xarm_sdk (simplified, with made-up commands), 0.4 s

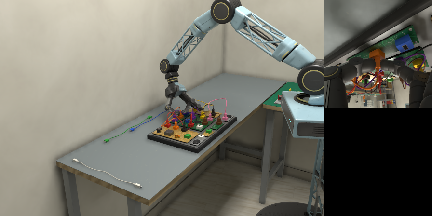R 673 -194 55, -29 43 -86, -89 -46 7, 5, tips 0 -16 157, 30 123 159, 0 12 159, -30 116 165. Base. Camera 443 1474 739, 18 -92 -36, -98 -19 -3
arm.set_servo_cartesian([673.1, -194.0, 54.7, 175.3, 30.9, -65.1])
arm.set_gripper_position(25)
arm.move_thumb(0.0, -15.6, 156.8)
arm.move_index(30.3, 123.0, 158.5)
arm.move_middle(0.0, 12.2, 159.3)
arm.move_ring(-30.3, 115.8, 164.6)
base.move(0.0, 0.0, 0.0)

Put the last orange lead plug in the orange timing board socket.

arm.set_servo_cartesian([671.5, -193.0, 56.7, 175.0, 31.3, -65.3])
arm.set_gripper_position(131)
arm.move_thumb(0.0, -25.1, 158.5)
arm.move_index(30.3, 126.0, 155.4)
arm.move_middle(0.0, 20.8, 160.1)
arm.move_ring(-30.3, 124.2, 157.8)
